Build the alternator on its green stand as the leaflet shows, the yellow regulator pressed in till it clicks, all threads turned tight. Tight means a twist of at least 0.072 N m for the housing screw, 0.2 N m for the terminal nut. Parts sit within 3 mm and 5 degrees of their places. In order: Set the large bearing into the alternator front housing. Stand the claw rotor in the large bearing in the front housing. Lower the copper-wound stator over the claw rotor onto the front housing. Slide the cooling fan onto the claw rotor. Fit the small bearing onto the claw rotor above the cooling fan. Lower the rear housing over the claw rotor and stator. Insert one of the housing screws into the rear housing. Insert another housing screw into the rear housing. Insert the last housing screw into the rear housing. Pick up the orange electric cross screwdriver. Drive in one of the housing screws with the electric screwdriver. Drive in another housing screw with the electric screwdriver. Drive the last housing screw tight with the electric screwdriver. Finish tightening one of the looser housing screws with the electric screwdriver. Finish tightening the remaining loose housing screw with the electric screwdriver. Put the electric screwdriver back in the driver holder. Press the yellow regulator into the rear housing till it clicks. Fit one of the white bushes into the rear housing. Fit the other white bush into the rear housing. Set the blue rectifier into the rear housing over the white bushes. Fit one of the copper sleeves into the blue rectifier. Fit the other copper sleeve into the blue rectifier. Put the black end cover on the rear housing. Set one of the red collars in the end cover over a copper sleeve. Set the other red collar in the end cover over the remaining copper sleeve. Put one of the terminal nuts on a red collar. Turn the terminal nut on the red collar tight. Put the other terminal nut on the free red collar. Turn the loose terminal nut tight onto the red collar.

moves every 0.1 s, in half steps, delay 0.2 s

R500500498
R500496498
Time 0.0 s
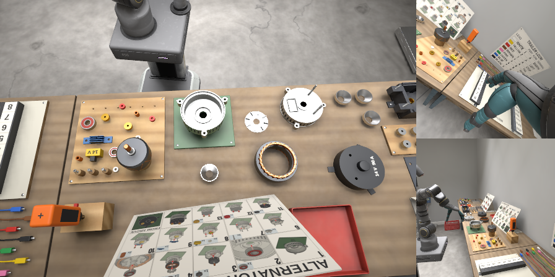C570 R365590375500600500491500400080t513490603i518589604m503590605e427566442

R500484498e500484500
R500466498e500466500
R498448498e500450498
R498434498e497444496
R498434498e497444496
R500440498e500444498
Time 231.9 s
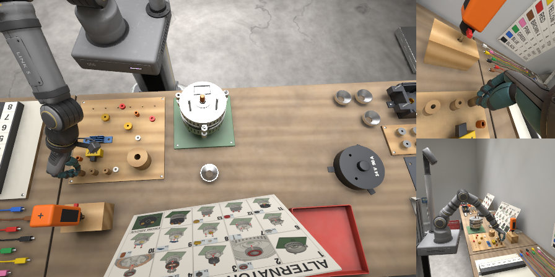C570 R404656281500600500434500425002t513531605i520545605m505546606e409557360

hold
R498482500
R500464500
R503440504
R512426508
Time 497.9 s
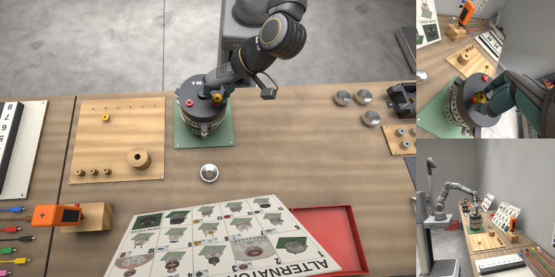C570 R505621321500600501400500504013t510520604i513554606m505537553e540549396

Rt502495500i500506500m500500502
Rt502493500i500510499m500500503
Rt501496500m500500505
Rt501499500i500505500m500500505
R498500500502498500500m500500505
R497498496504494499500m500500504
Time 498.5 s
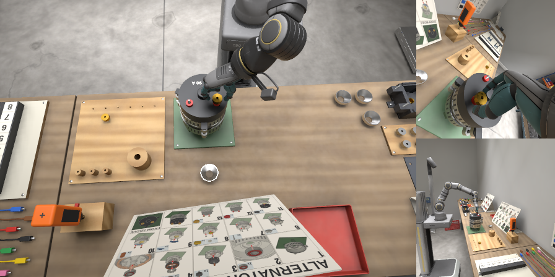C570 R505621321500600500400500504024t512514604i513563605m505537556e540549396

R499498494508488501500i500499500m500499503
R499498494512482500500
R499498496516478501500m500500501
R499498496518476501500
R499500496520474501500
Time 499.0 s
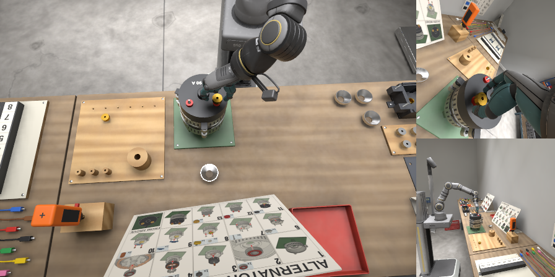C570 R505621320500600504400500498023t513515604i513564605m505537562e540549395

R501502496521470503500
R501502496523468504500
R501500496523468506500
R501500496523466506500
R501500496524466508500
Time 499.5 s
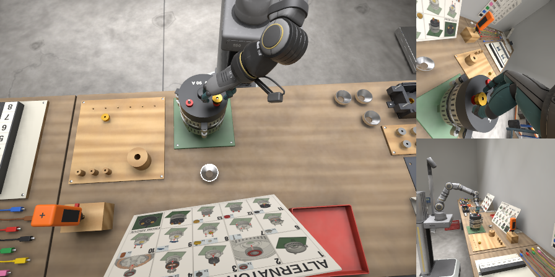C570 R505621320496598518402500479023t513515604i513564605m505537562e540550394

R501500496524464510500
R503502495526464512500
R503502495525462514500
R504502497525462514500
R504502497523460516500
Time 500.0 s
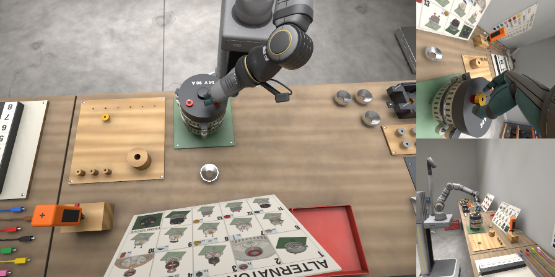C570 R506621320485594532409500458023t513515604i513564605m505537562e541551392

R504500499523462518500
R506502499522460521500
R506502499522460521500
R504502499520460521500
R504502499518462521500
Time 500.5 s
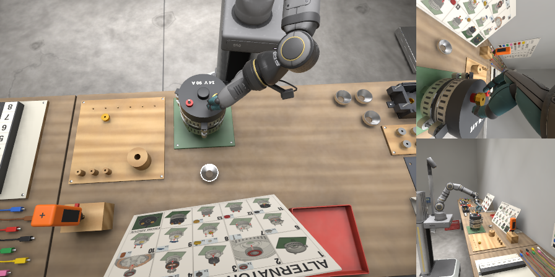C570 R506621319462583541427500432023t513515604i513564605m505537562e542551393

R504502501516462524500
R504504501514464524500
R504504501514464524500
R504504501512464524500
R505502503510464525500
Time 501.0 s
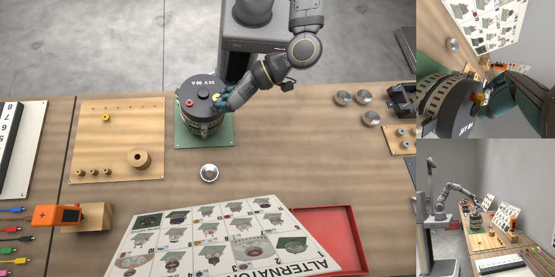C570 R506621319440571538447500415023t513515604i513564605m505537562e544550395

R503502504508466523500
R503502504508468523500
R500504502506470521500
R503504504506472521500
R501504504503474520500
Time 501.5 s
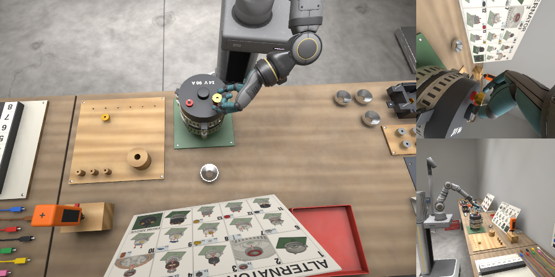C570 R507621319419554523472500404023t513515604i513564605m505537562e545548398

R501502504503476518500
R500502502503478516500
R500502502502482514500
hold
R498500500501494504500
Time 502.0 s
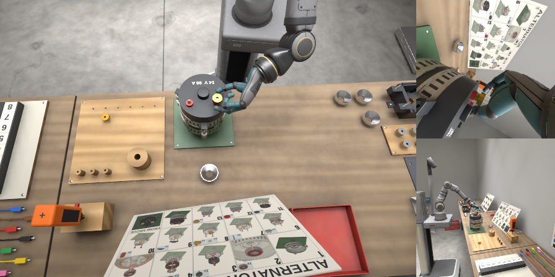C570 R507621320409541508491500400023t513515604i513564605m505537562e545547400

hold
hold
hold
hold
hold
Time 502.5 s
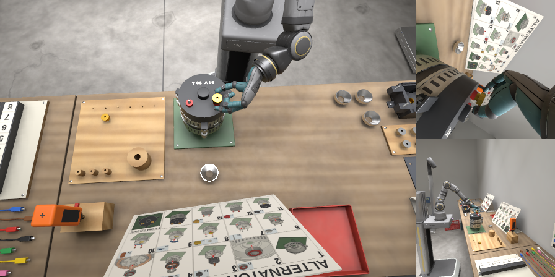C570 R507621320407538503496500400023t513515604i513564605m505537562e545547401

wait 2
Rt500503500i500497500
Rt500509500i500491500
Ri500491500
Rt501511498i502489498m500500499
Rt502524492i503478491m500500497
Rt504536483i506468482
R498500498500502500500t505537481i507467481m500500497
R497498496500508500500t505539480i507466481m500500497
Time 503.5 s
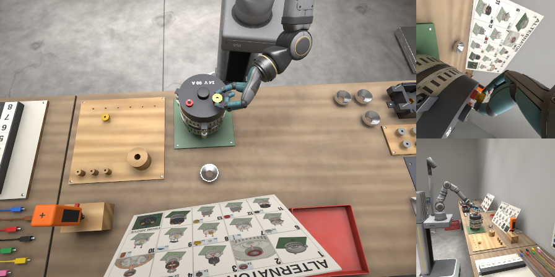C570 R507621320407538504496500400011t513522604i513554604m506537560e545547401

R499498496500514500500
R499500494500522500500i507466480m500500497
R497500494500526500500
R497500494500528500500
R497500496500524500500t505538481i506468482m500500498
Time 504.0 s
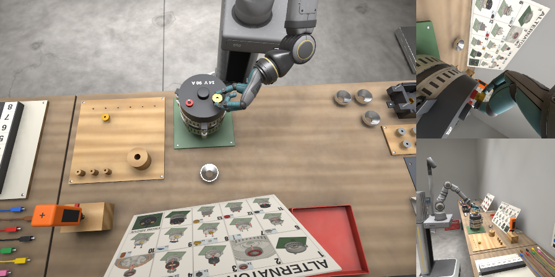C570 R507621320408538510490500401010t513522604i513553604m506537557e546548399

R497500496500516500500t505537481i506469483m500500498
Rt505536482i505470484
Rt505536483i505471485m500501498
R498500500500502500500t505535483i505472485
hold
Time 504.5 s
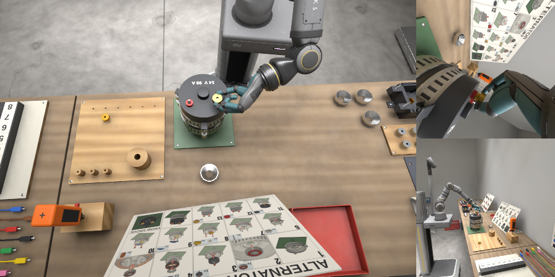C570 R507621320410538523475500403011t512522604i514553604m506538553e547550394

Rt504526490i503479491
Rt501508498i501494498
Rt500499500i500501500m500500501
Rt500499500i500501500
Rt500498500i500501500
Rt500498500i500502500
Rt501493499i500506500m500499502
Rt501495500i500509501m500499505
Rt501497500i499507501m500498506
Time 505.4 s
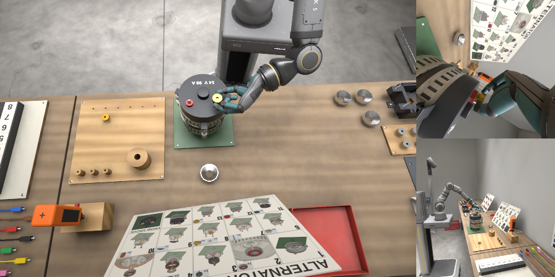C570 R507621320410538523475500403015t512519605i514555604m506538553e547550394

R500498498t500501500i499503500m500499506
Ri499499500m500500504
Rm500500503
hold
R498500500
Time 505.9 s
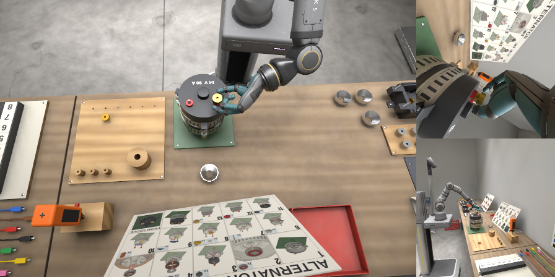C570 R507621320410538524475500403022t513515604i513563605m506536560e547550394

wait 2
R498500500500486500500
R500500502500474500500
R499500504500464500500
R499500506500466500500
R499500504502476500500
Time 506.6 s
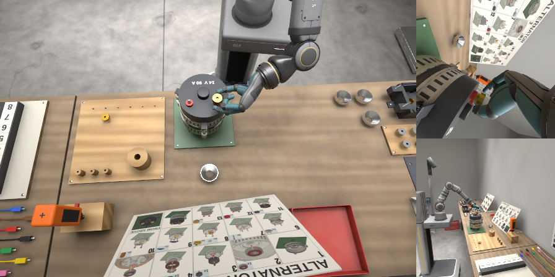C570 R507621319409537516483500401021t513516604i513562605m506536562e547549396

R500500502
hold
Rt500502500i500498500
Rt500508500i500492500
Rt500511500i500489500
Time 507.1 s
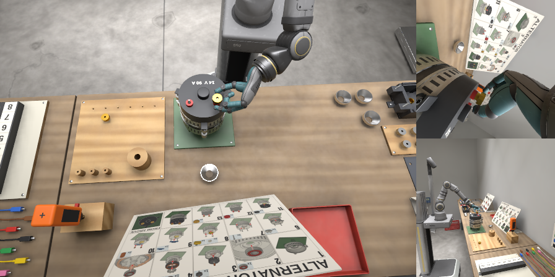C570 R507621320407537504496501400021t513516604i513562605m506536562e545547401

Rt500503500i500496500
Rt501515496i502487496m500500499
Rt503529488i505474487m500500497
Rt505538481i507466480
R500500498500508500500m500500497
R499500496500516500500t505539479i507465479m500500497
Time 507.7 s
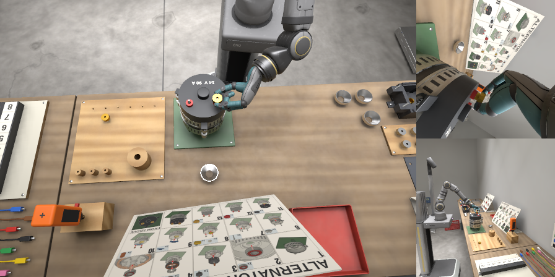C570 R507621320407537504496501400010t513522604i513554605m506536561e545547401

R499500494500526500500t505538480
R499500492500532500500m500500497
R497500492500536500500
R497500492500536500500
R497500494500534500500i507467480m500500498
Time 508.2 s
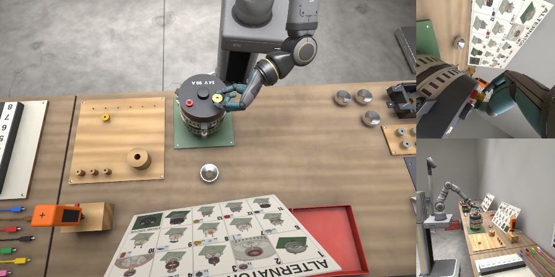C570 R507621320409538515484500401010t513522604i513553604m506536557e546549397

R497500496500528500500
R498500498500520500500i506468482
Rm500501499
hold
hold
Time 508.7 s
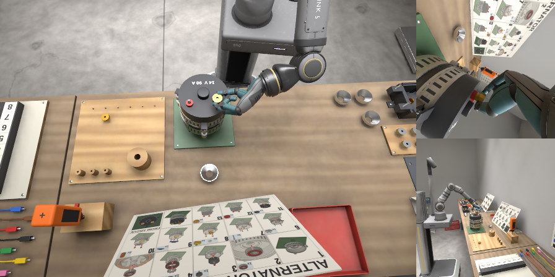C570 R506621319414538534463500407010t512521604i513552604m506536554e548553390

R500500498500510500500
R500500498502518500500
R497500496502524500500
R497500496502526500500
hold
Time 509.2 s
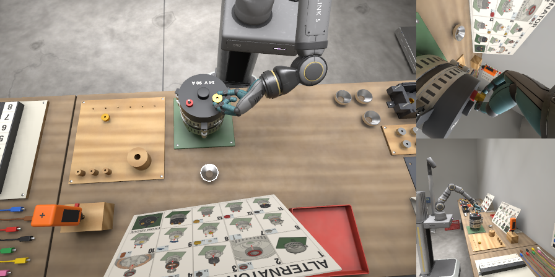C570 R506621319415538537460500408010t511522604i514552604m506537553e549554388

hold
hold
hold
Rt504522493i503483493
Rt500499500i500499500
Ri500501500
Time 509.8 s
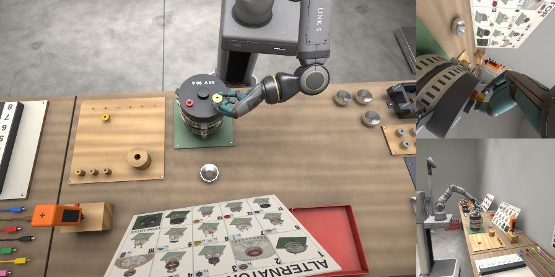C570 R506621319420538547449500414010t511522604i514552604m506537553e549557385

Rt500499500i499501500
Rt500499500i499502500
Rt500498500
Rt501494499i499508500m500499503
Rt501496499i499509500m500500505
Rt501498500i499507501
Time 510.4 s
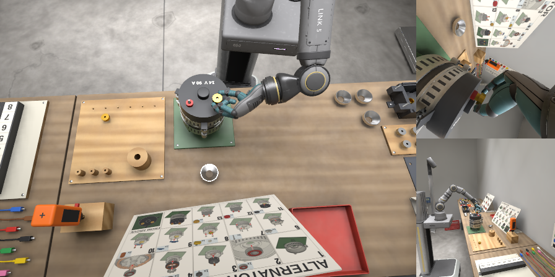C570 R507622319420537548449501414016t511518605i513556605m506537553e549557384

Rt501501500i500501500m499500505
Ri500499500m499500504
Rm500500504
Rt500501500m500500502
hold
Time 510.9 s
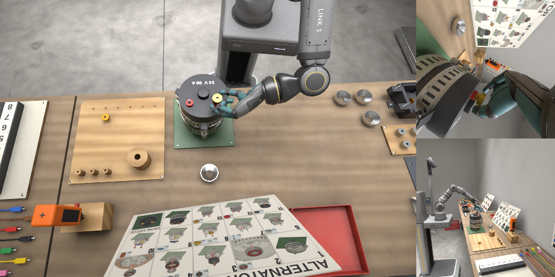C570 R506621319421537548449501414021t512515604i513562605m505537561e549557384

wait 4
R498478500t500499500i500501500
R492458501497502496500
R470450503494504491500
R440462506489508482500
R404484508481514473500
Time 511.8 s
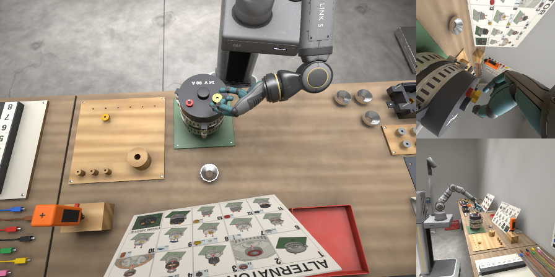C570 R506618319421538548448501414021t512516604i513563605m505537562e549556386

R378504511476518464500
R360522512471520458500
R352536513468520457500
R350544515465520459500
R350548515463520460500
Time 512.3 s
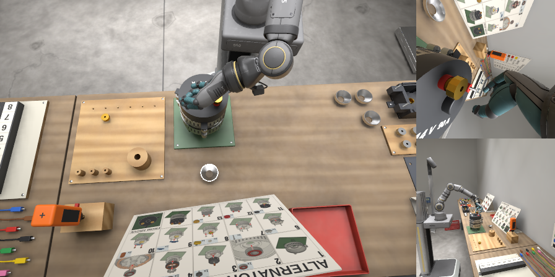C570 R485617321438562548439501421022t512515604i513563605m505537562e541552390

R352550515463520462500
R353554517461518462500
R353558517461518464500
R355560519460518466500
R357566516460520466500
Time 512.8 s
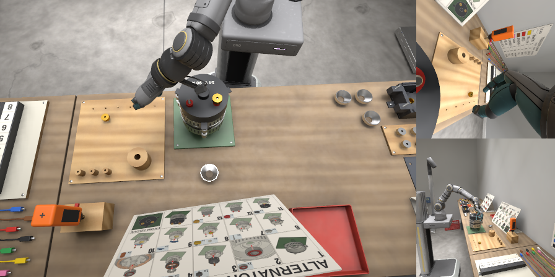C570 R455629324466587536428501430022t512515604i513563605m505537562e527555389

R361570518460518468500
R371576516463518472500
R383580514465516475500
R407582512470512481500
R430580508477510486500
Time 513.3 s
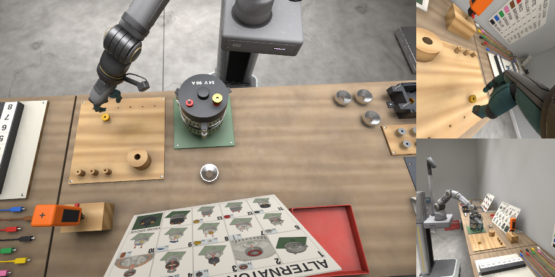C570 R427643327491599513419500441022t512515604i513563605m505537562e505566389

R460570505484504491500
R482556499
R496536499
hold
hold
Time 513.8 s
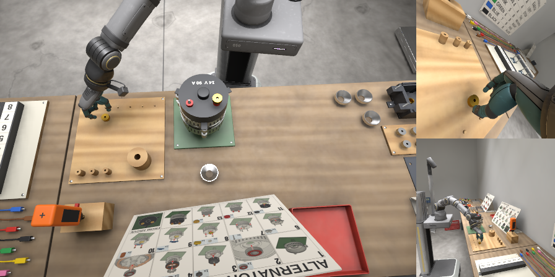C570 R415658328500600500416500445022t512515604i513563605m505537562e491581392

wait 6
R502498500
hold
hold
hold
R502510500500502500500
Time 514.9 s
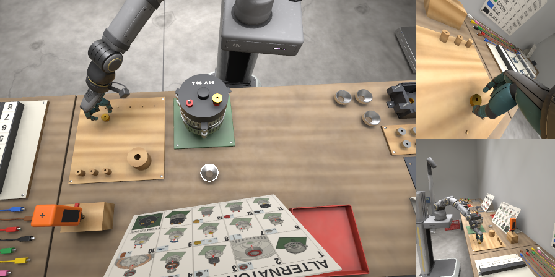C570 R415659328500600500417500445022t512515604i513563605m505537562e490582392

R502520500
R504528499
R502524500
R502516500
hold
hold
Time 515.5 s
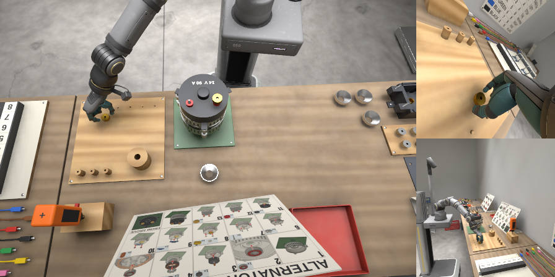C570 R416663328500600500416500446022t512515604i513563605m505537562e490583391

Rt500502500i500498500
Rt500505500i500496500
hold
Rt500504500i500496500
Rt500504500i500496500
hold
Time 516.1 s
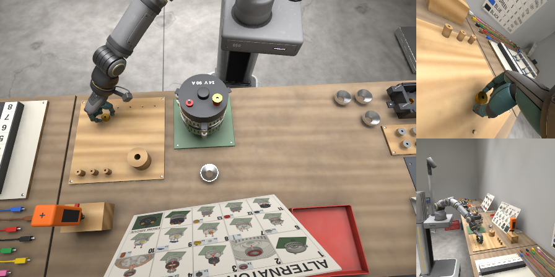C570 R416664328500600500416500446017t513519604i513560605m505537562e490584390

R500500500t500504500i500496500
Rt500501500i500499500
Rt500503499i500497499
Rt501506499i501495499m500500497
hold
Ri501494499
Rt500506499m500500497
hold
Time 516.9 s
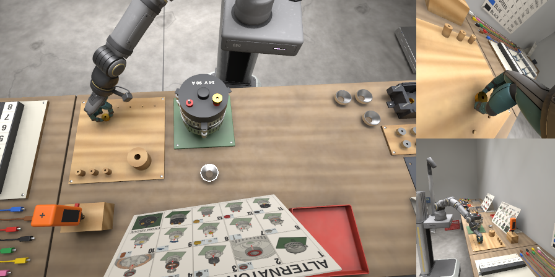C570 R416664328500600500416500446011t513523604i513557605m505537561e490584390

Ri500494499m500500497
Rm500500497
R500496500
R502484500502498502500
R508466499502494502500
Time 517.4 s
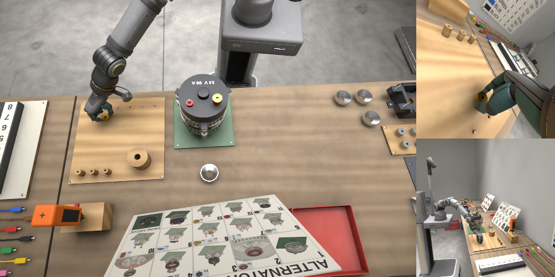C570 R416664328500600500416500446011t513523604i513557605m505537556e490584390

R526442496500482500500e503458530
R546424494500468500500e502442548
R570412492500450498500e503432566
R589408489500436500500e505434574
R601412487500426498500
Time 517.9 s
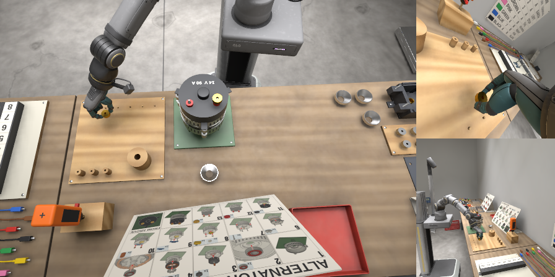C570 R419657327500600500421500439011t513523604i513557605m505537555e491578394

R607418486500422498500
R607424486500422498500
R607426486500422498500
R607430486500422498500
R607432486500422498500
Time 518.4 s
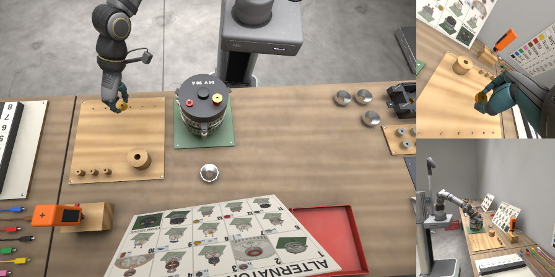C570 R441637325500600500465500406011t513523604i513557605m505537555e492567409

R607436486500422498500
R607438486500422498500
R607440486502420498500
R607442486502422498500
R603448486502426498500
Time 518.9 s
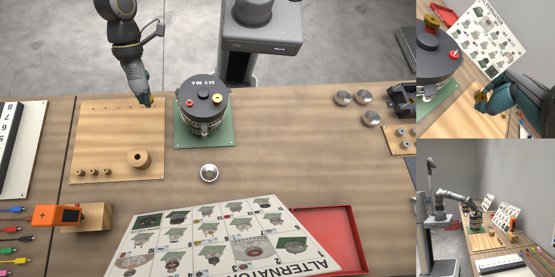C570 R463624322499600501520501402011t513523604i513557605m505537555e492565415

R593456488500432498500
R580468491500440498500
R566480493500452498500
R548498494500466498500e491516481
R532510497500478498500
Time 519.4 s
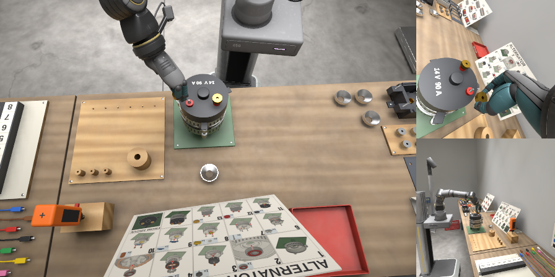C570 R483614320500600501565501424011t513523604i513557605m505537555e492566411

R516514497
hold
hold
hold
hold
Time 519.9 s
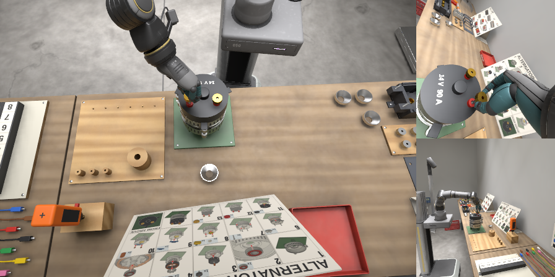C570 R488616319500600501574500433011t513523604i513557605m505537555e490569408

hold
hold
R498500500
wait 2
R500500500501500504500
R502502500502500510500
R502504500500500512500
R502504500500500512500
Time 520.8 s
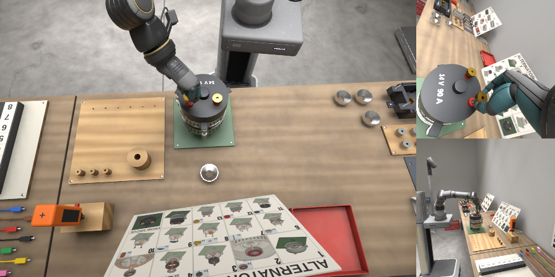C570 R488616319499600501574501433011t513523604i513557605m505537555e490569409

R502502498499500508500
hold
hold
hold
hold
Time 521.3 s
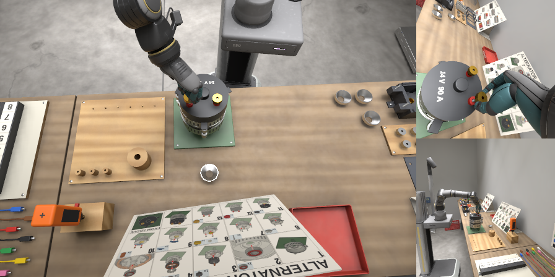C570 R488617319493600501574506433011t513523604i513557605m505537555e492567409

R500498500500500498500
R498498500499500496500
R498500500501500494500
R498500500501500494500
R498502500501500494500
R498504500501500494500
R498506500
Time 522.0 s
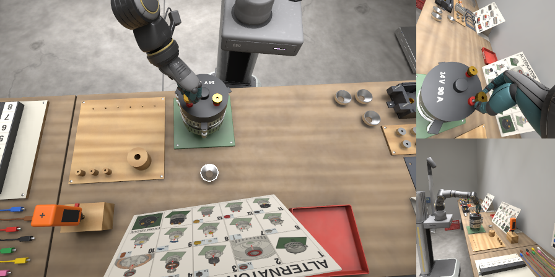C570 R488617319495600501574504433011t513523604i513557605m505537555e491568409

R500508500
R502512500
R502516500
hold
hold
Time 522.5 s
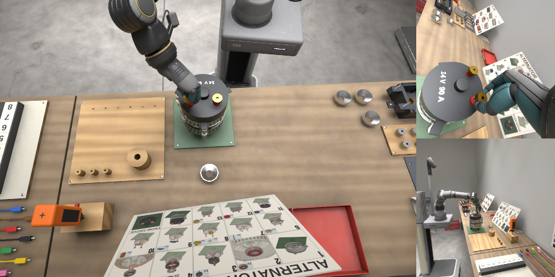C570 R488618319498600502574502433011t513523604i513557605m505537555e490569408

hold
hold
R500500500500524500500t500508498i502492498m500501499
R500500500500552500500t500511497i502489497
R500498500500588500500
